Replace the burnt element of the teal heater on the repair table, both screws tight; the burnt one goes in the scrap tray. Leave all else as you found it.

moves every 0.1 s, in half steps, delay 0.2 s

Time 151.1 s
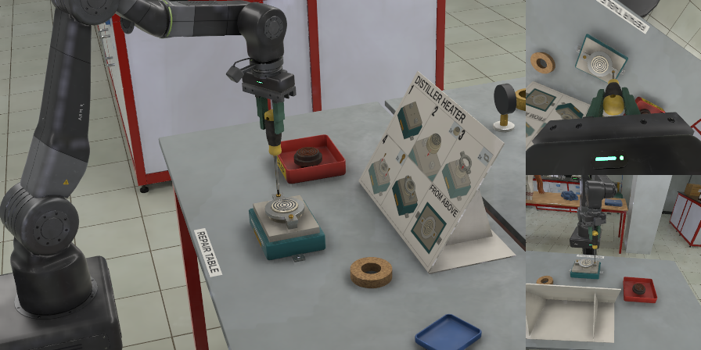C527 R489693675501600501443500582031e410602637

R498506503502612501500
R499506502502572501500
hold
R498506499502508501500
hold
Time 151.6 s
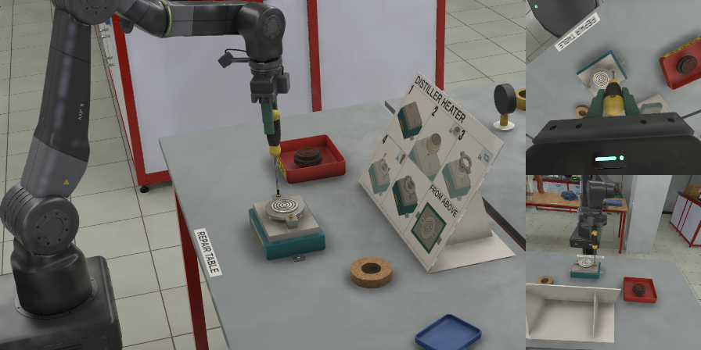C527 R488693676501600500526500597031e410602637

R498506499502512501500
R500506500502548501500
R500506500502582501500
R500506500502564501500
R498506499500528500500
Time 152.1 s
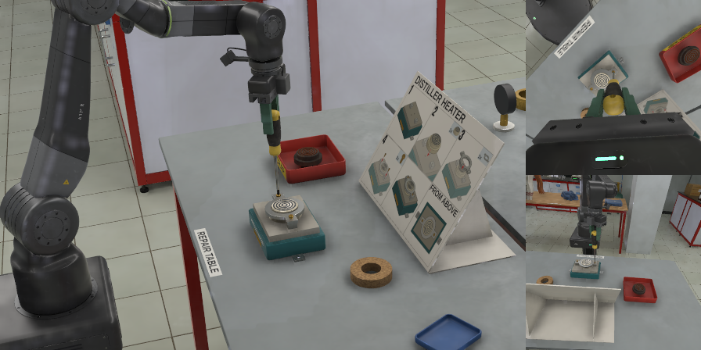C527 R489693676501600500554499584031e410602638

hold
R498506499
R498506499502512501500
R500506500502546501500
R500504500502578501500
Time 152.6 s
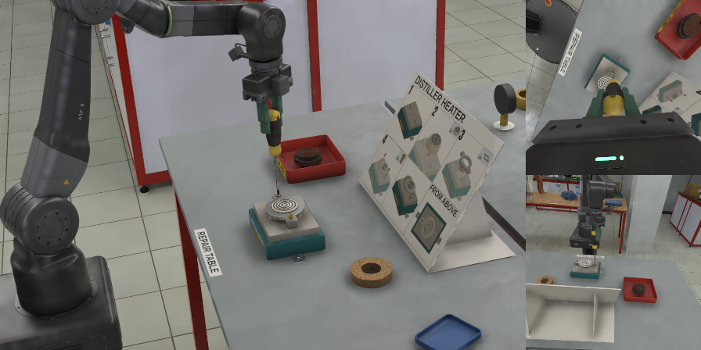C527 R489693676501600500563499578031e410602638

R500492500500562500500
R499480497500520500500
R499470494500460500500
R498464489501412498500
R497478483500388500500
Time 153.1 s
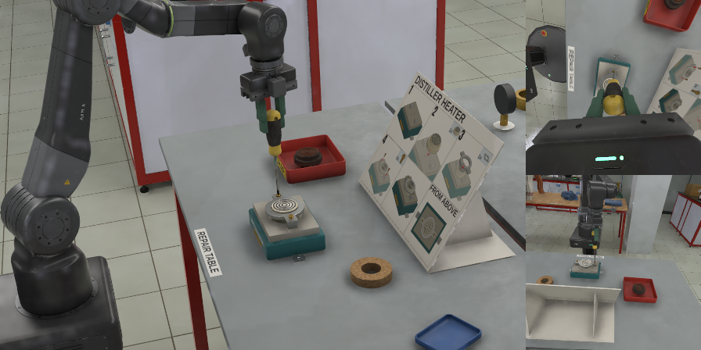C527 R489692676501600500584500554031e409602637

R502482479500384500500
R503482475500384500500
R503482471500384500500
R505482467498384499500
R507482466498384499500
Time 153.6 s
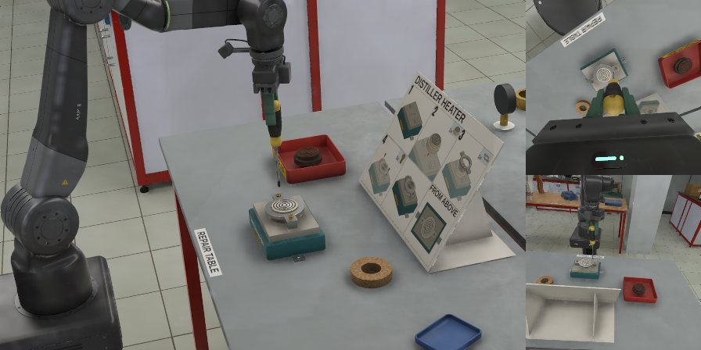C527 R490686671501600501495499600031e408601634

R506488463498384499500
R507494461500382500500
R507498461500382500500
R508500464498384499500
R507500466498384499500
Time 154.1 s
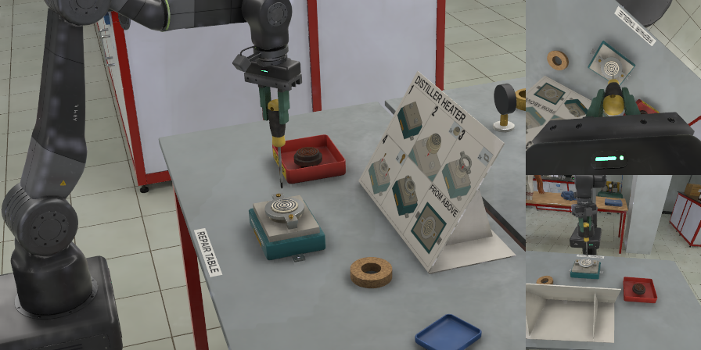C527 R492683662500600501408499540031e408600630

R507498468500382500500
R508498471500382500500
R506498473501384498500
R503498478501384498500
R502498482501384498500
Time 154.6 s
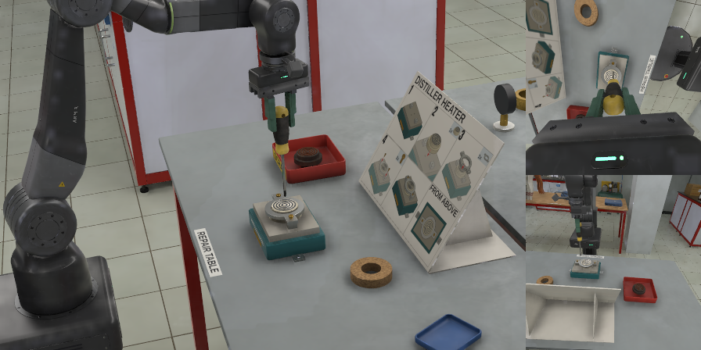C527 R495683653499600500423499436031e409600628

R501498488498382499500
R499498494498390499500
R498498499500432500500
R498498499
R498498499500496500500
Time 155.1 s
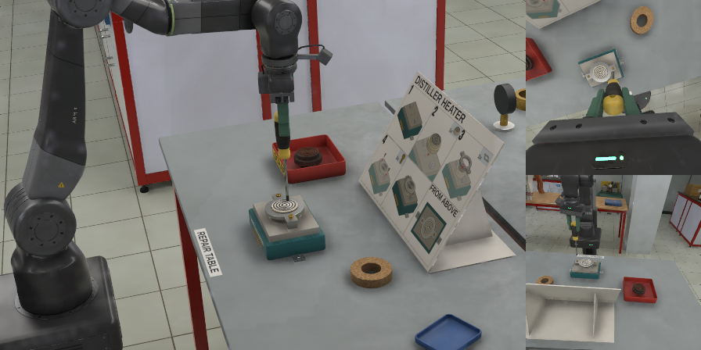C527 R495683650499600499515500401031e409600628

hold
hold
R500520500501500498500
R503538499
R503536499
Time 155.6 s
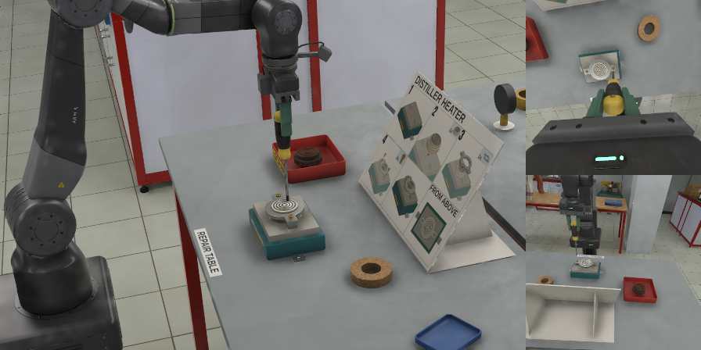C527 R496686650500600500520500402031e410600628

R500526500
R498522499
R498518499501508498500
R498510499501550498500
R498510499500594500500
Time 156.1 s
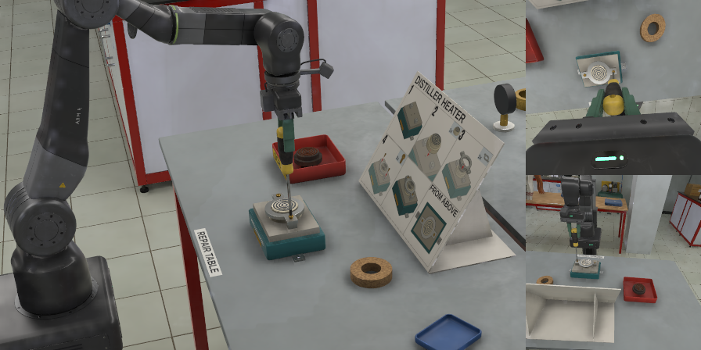C527 R496692650500600500518500402031e412601629

R498510499500616500500
R497508498500620500500
R497508498500620500500
R498508499502620501500
R498508499502620501500
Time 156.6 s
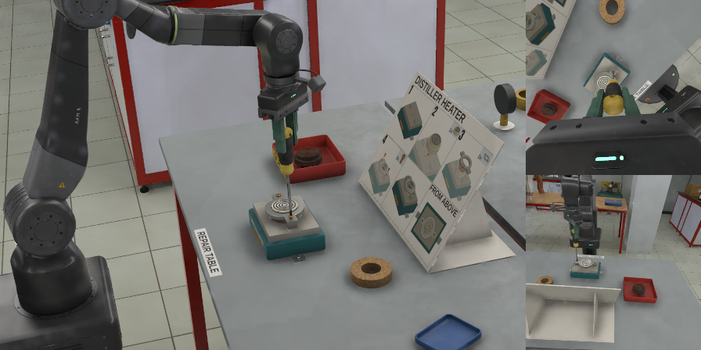C527 R496692650501600500426500433031e412601629

R497508498502620501500
R496508499502620501500
R497508501502620501500
R497508501501620503500
R497508501501620503500
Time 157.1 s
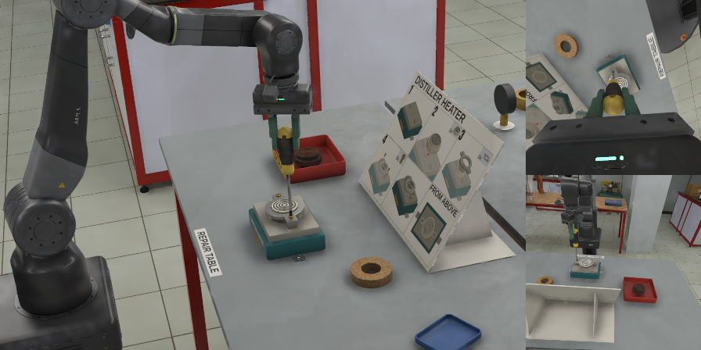C527 R496692649500600500407500538031e411601628

R496508502500620500500
R496508502500620500500
R499508502502620501500
R499508502502620501500
R499508502502620501500
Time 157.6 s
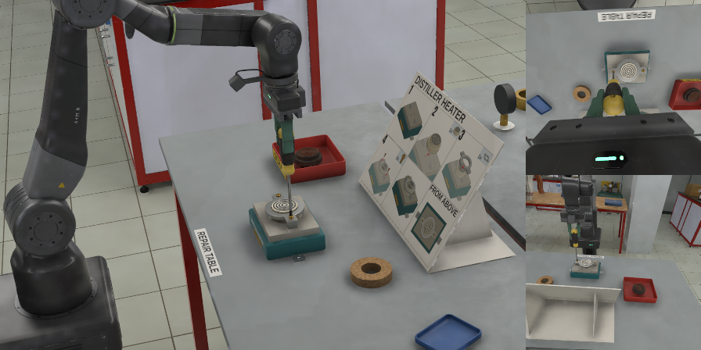C527 R495692650500600500494500600031e411601628

R499508502502620501500
R499508502502620501500
R499508502502620501500
R499508502500620500500
R502508501502620501500
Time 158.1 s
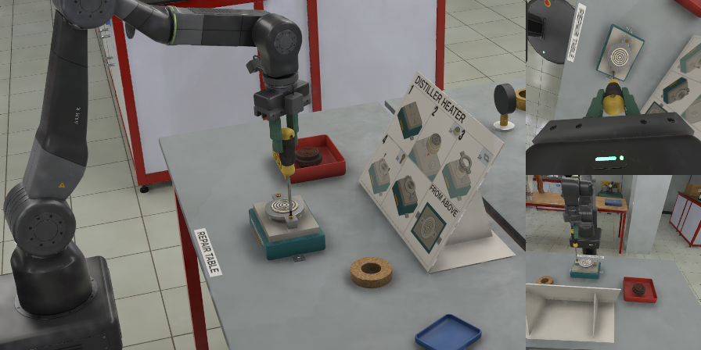C527 R495692650500600501587499549031e411601629

R500508500502620501500
R500508500502620501500
R500508500500620500500
R500508500500612500500
R500508500500572500500
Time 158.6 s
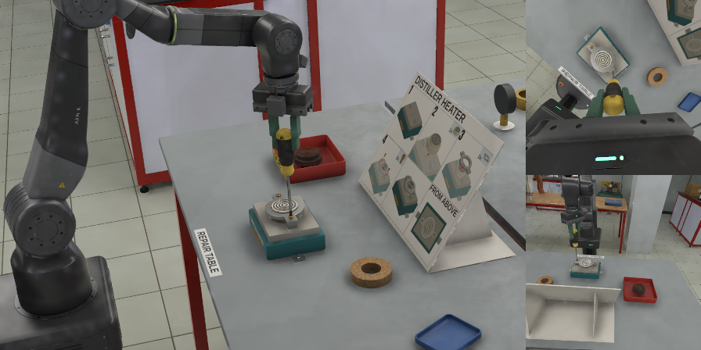C527 R496692650501600500582500443031e412601629

hold
hold
hold
R498496499
R498488499500492500500
R497488501500454500500
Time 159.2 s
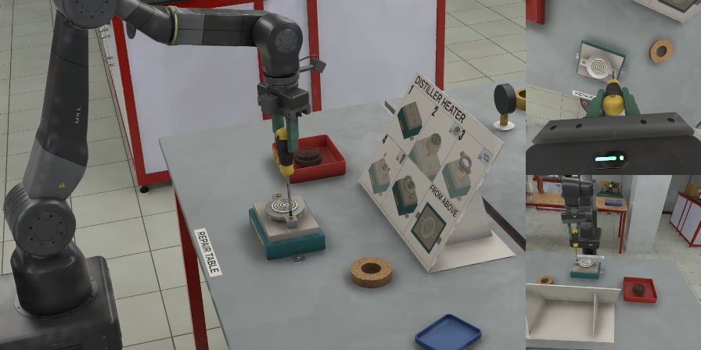C527 R496692650501600500560500420031e412601629

R496492499500410500500
R496496499500390500500
R496498499500388500500
R497498501500388500500
R497498498502388501500
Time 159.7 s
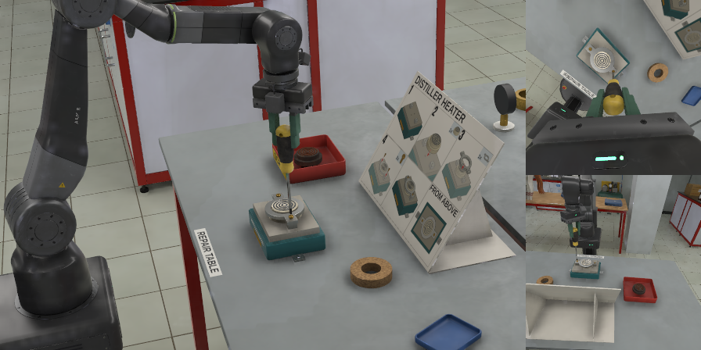C527 R496691650500600500599500485031e411601628

R497498498502388501500
R497498498501386498500
R497498498499386497500
R498498496498388499500
R498498496500388500500
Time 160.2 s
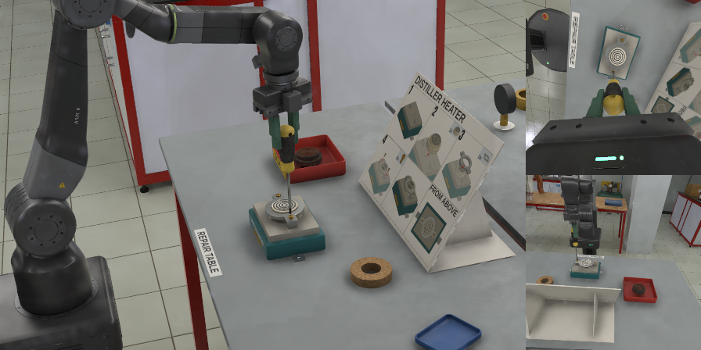C527 R495691650500600501569499573031e411601628

R498500499500386500500
R498498499500386500500
R499498497500386500500
R499498497500388500500
R499500497498388499500
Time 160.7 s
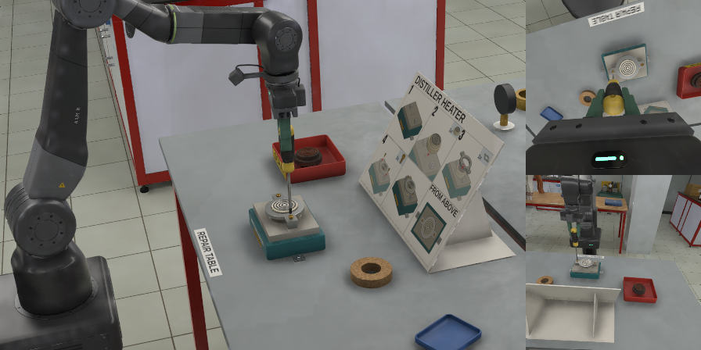C527 R495691650499600501459499591031e411601628

R499498497499386497500
R498498499501386498500
R498498499500386500500
R500498500500386500500
R500498500500388500500
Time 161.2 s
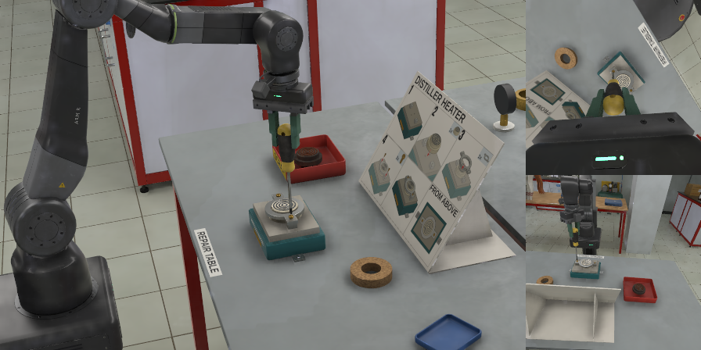C527 R496691649500600500400500508031e411601628

R498500499500396500500
R498508499501434498500
R498514499501484498500
R498510499500544500500
R496506499500590500500
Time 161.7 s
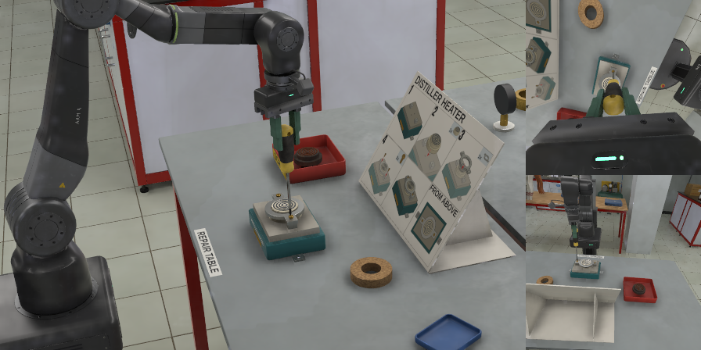C527 R496692650500600500419500441031e412601629

R496506499500610500500
R496506499502614501500
R498506499502616501500
R497506501502616501500
R497506501502616501500
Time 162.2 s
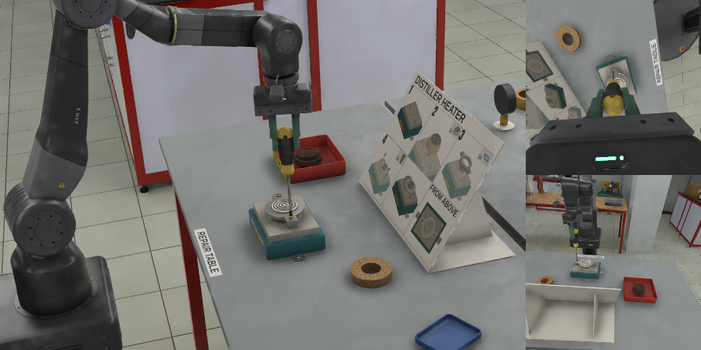C527 R496692649500600500403500523031e412601628

R497506501502614501500
R497506501502614501500
R498506503502616501500
R498506503502616501500
R499506502502616501500
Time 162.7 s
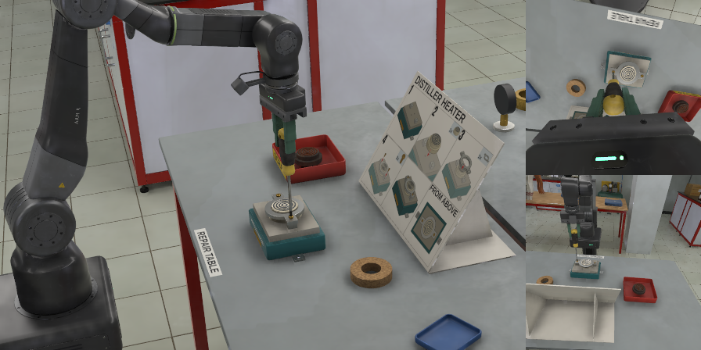C527 R495692650500600501474499596031e411601628

R499506502502614501500
R499506502502614501500
R499506502502616501500
R499506502502616501500
R499506502500616500500
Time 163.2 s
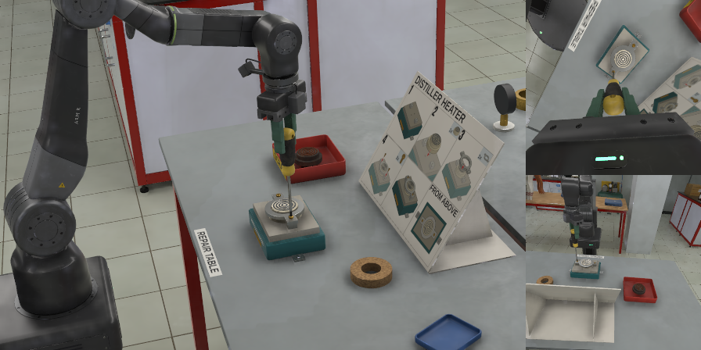C527 R495693650500600501579499561031e411601629

R499506502500614500500
R500506500502614501500
R500506500502616501500
R500506500502616501500
R500506500500608500500
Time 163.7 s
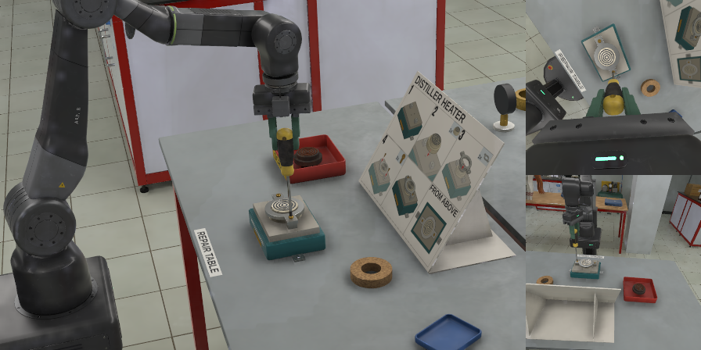C527 R496693650501600500595500470031e412601629

R500506500500568500500
hold
hold
hold
R498496499
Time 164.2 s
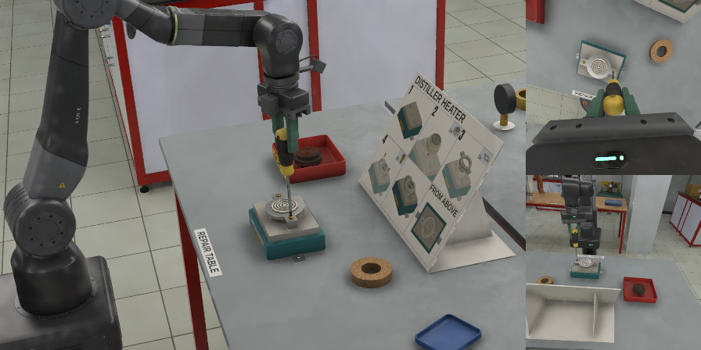C527 R496693650501600500560500420031e412601629

R498488499500494500500
R497488501500454500500
R497492501500410500500
R496496499500392500500
R496498499500388500500
R496500499500386500500
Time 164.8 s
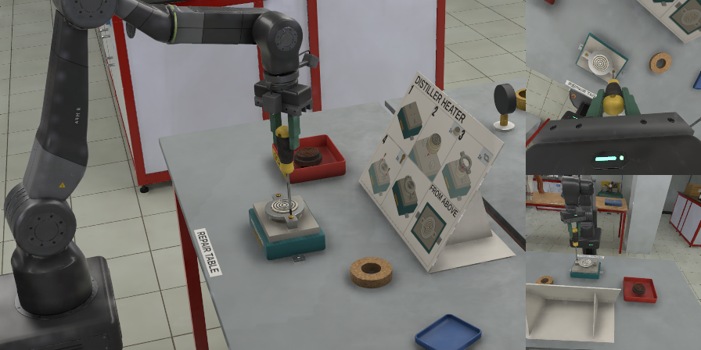C527 R496691650500600500589500454031e411601629

R497498498502386501500
R497498498502388501500
R497498498501388498500
R497498498501386498500
R498498496500386500500
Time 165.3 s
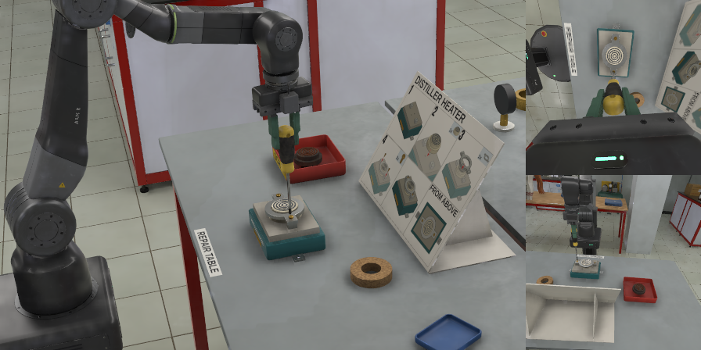C527 R495691650500600501583500556031e411601628

R499498497498388499500
R499498497498388499500
R497498498500386500500
R498498499500386500500
R499498497501386498500
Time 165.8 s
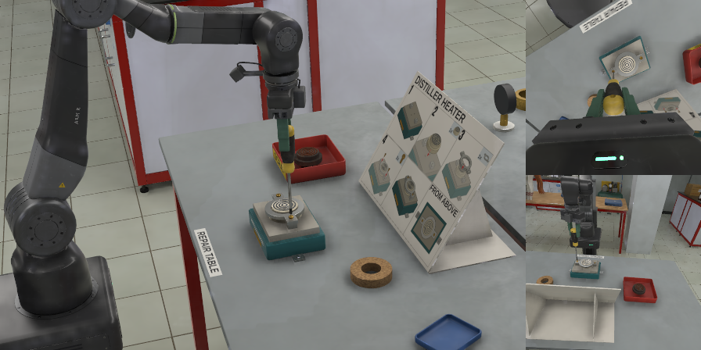C527 R495691650499600500491500600031e411601628

R499498497500386500500
R499498497500388500500
R500500500500388500500
R498500499501386498500
R498498499501386498500
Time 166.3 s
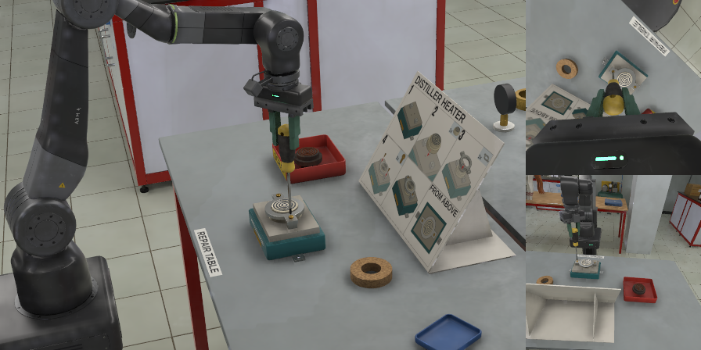C527 R496691650499600500408499540031e412601628

R498498499499388497500
R500500500498396499500
R499506502500434500500
R498514499500484500500
R497510498500544500500
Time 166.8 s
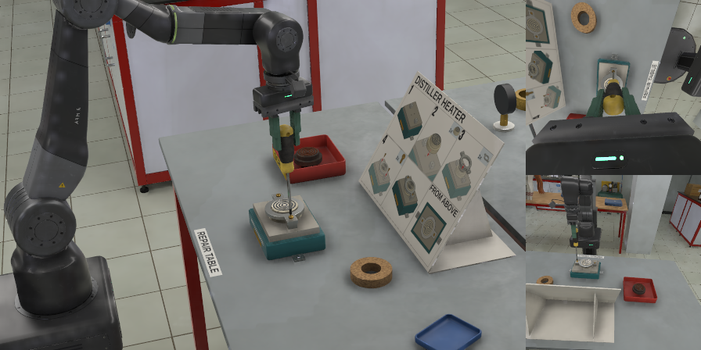C527 R496691650500600499417500444031e412601629

R497506498500590500500
R496506499500610500500
R497506501502614501500
R497506501502616501500
R497506501502616501500
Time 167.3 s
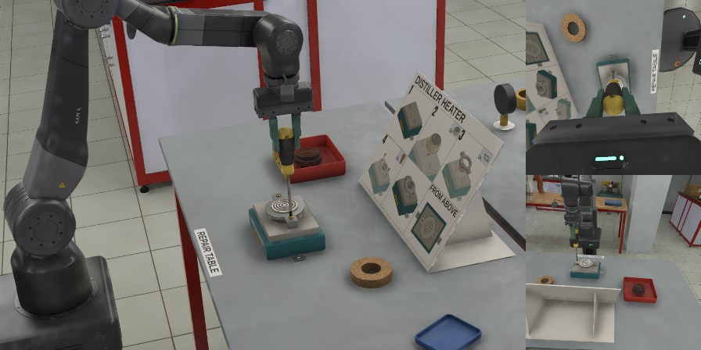C527 R496693649500600500401500513031e412601629

R497506501502616501500
R497506501502616501500
R497506501502614501500
R497506501500614500500
R499506502500616500500
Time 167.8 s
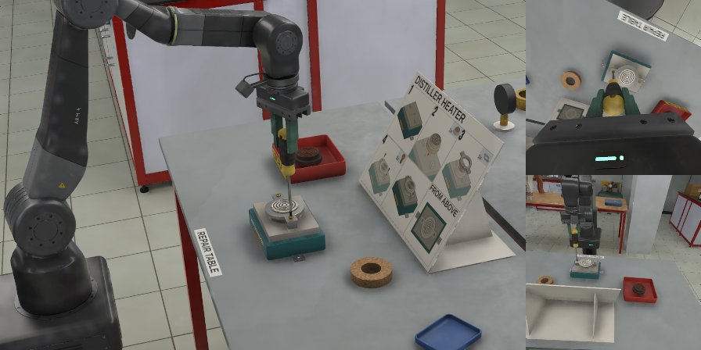C527 R495693650500600500454500589031e412601628

R499506502502616501500
R499506502502616501500
R499506502500616500500
R499506502500616500500
R499506502502616501500
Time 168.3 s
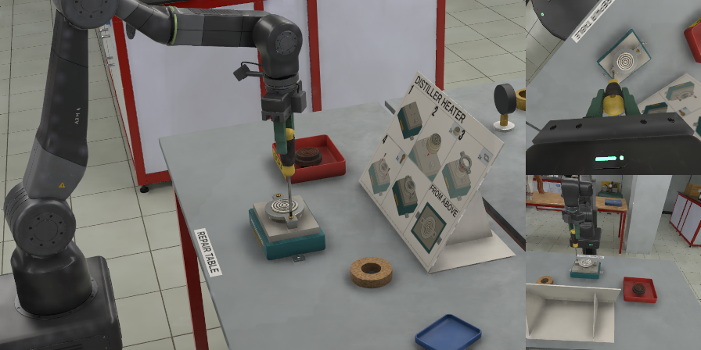C527 R495693650500600501556500583031e412601629

R500506500502614501500
R500506500500614500500
R500506500500616500500
R498506499500616500500
R498506499500616500500
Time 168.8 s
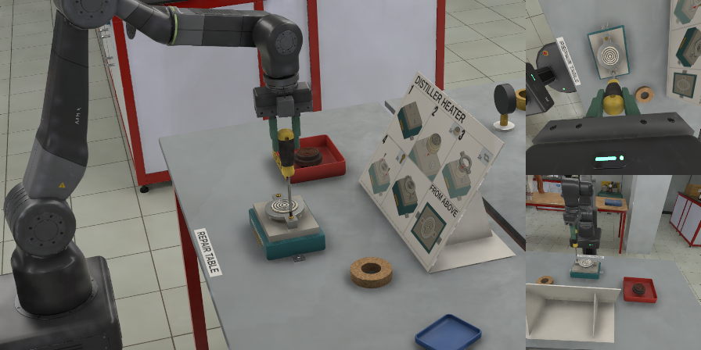C527 R496693650500600500598500480031e412601629

R498506499500608500500
R500506500500568500500
hold
hold
R498506499500502500500
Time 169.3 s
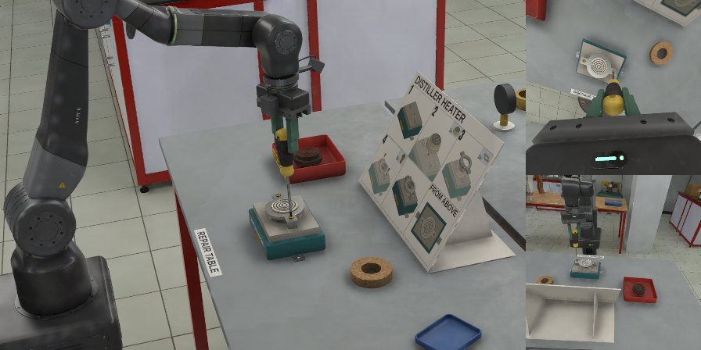C527 R496693650501600500560500420031e412601629

hold
R498504499
R498496499
R498488499500494500500
R497488501500454500500
R497492501500410500500
R497496501500390500500
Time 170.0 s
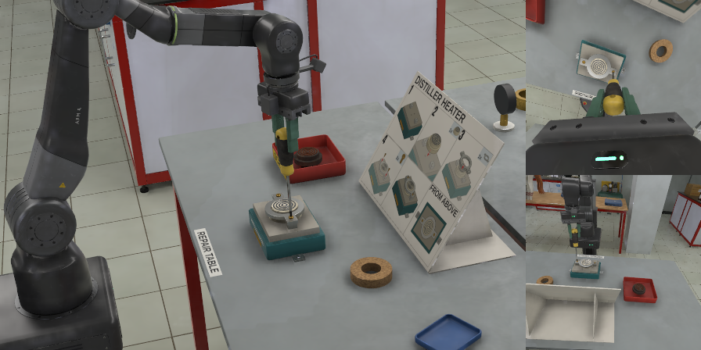C527 R496692650501600500565500424031e411601629

R496498499500388500500
R496500499500388500500
R497498498500386500500
R497498498500386500500
R497498498502386501500
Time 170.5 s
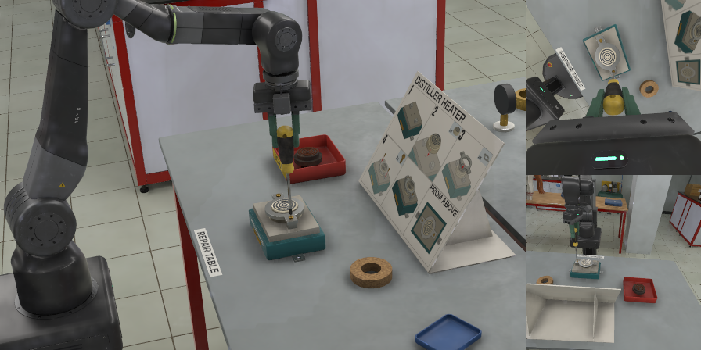C527 R496691650500600500599500516031e411601628

R497498498500388500500
R498498496500388500500
R497498498500386500500
R498498499501386498500
R499498497501386498500
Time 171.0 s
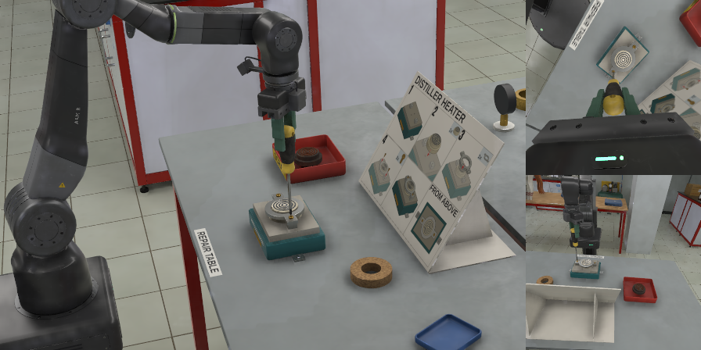C527 R495691650499600501522499597031e411601628

R499498497500388500500
R499498497498388499500
R499500497498386499500
R498498499500386500500
R498498499500386500500
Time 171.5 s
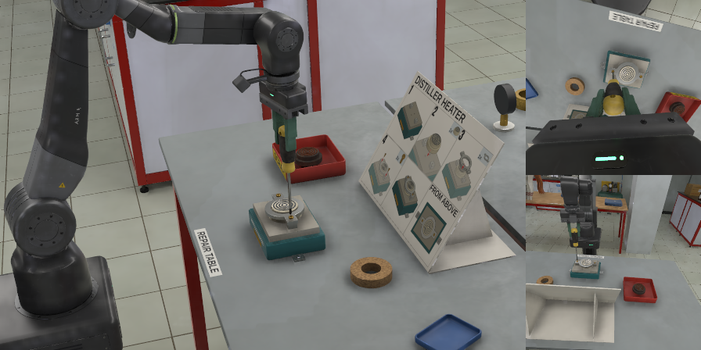C527 R496691650499600500433499574031e411601628

R498498499501388498500
R498498499501388498500
R500498500500386500500
R500500500500394500500
R500508500500434500500
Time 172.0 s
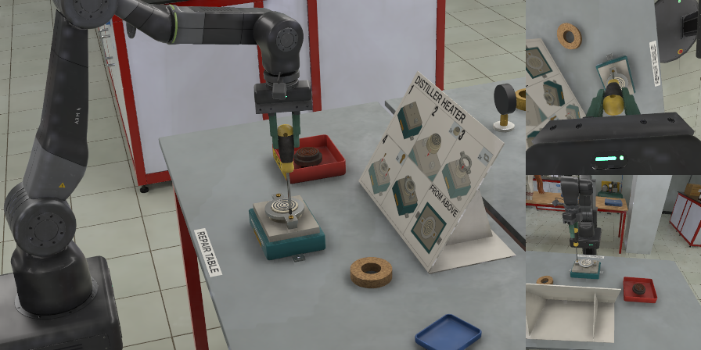C527 R496691650499600500406499466031e412601629

R498514499501484498500
R497510498501544498500
R496506499500590500500
R496506499500610500500
R497506501502616501500
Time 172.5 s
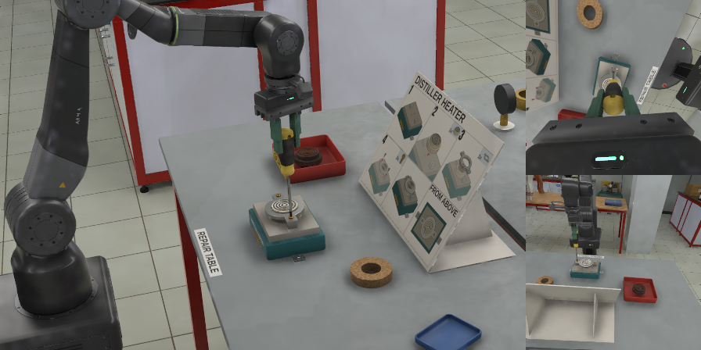C527 R496693649500600500408500461031e412601629

R498506499502616501500
R497506501502616501500
R497506501502616501500
R497506501502614501500
R497506501502614501500
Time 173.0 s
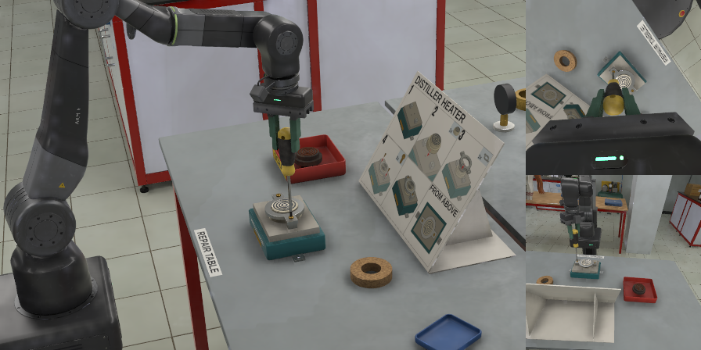C527 R495693649500600500421500562031e412601629

R496506502502616501500
R498506503502616501500
R499506502502616501500
R499506502502616501500
R499506502502616501500
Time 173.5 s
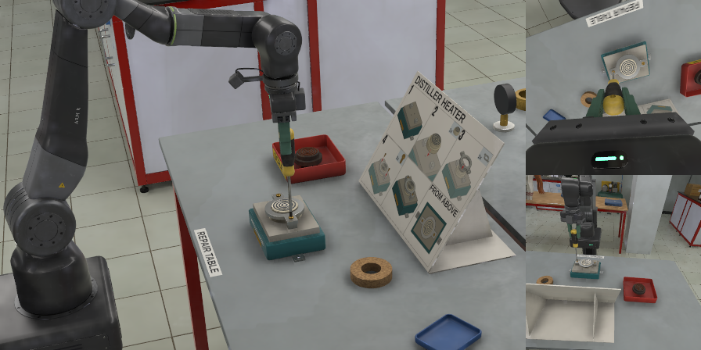C527 R495693650500600500516500599031e411601629

R499506502502614501500
R499506502500614500500
R499506502500616500500
R500506500502616501500
R500506500502616501500
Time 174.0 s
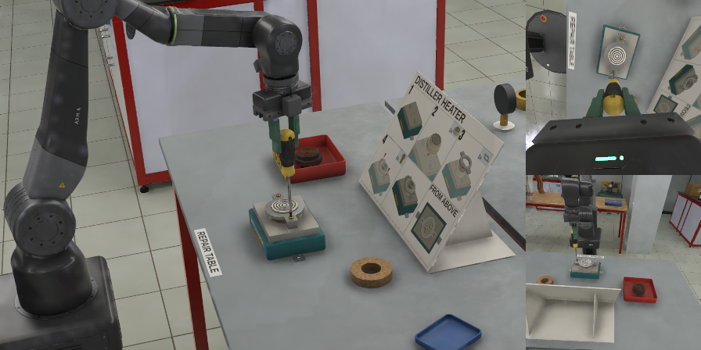C527 R495693650500600500594500533031e412601629

R500506500500616500500
R500506500500616500500
R500506500500608500500
R498506499500568500500
hold
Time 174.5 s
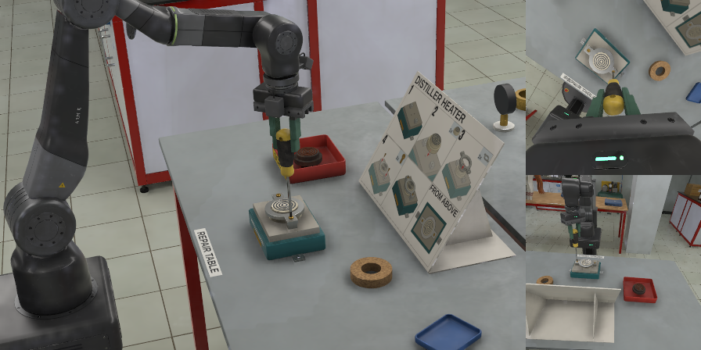C527 R496693650500600500574500433031e412601629

hold
R498506499500502500500
hold
R500504500
R500496500
R498488499500492500500
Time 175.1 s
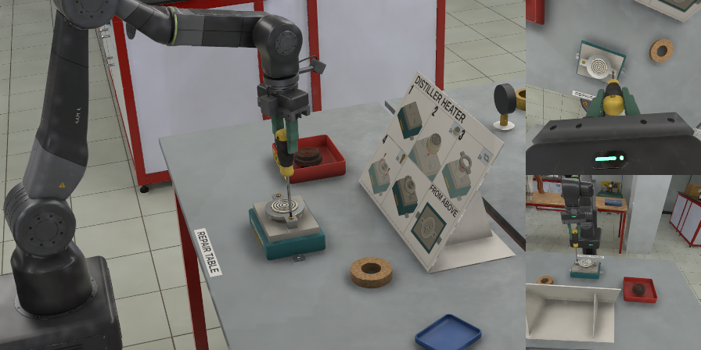C527 R496693650500600500560500420031e412601629

R496486499501452498500
R496492499501410498500
R497498501500392500500
R497498501500388500500
R497498498500388500500
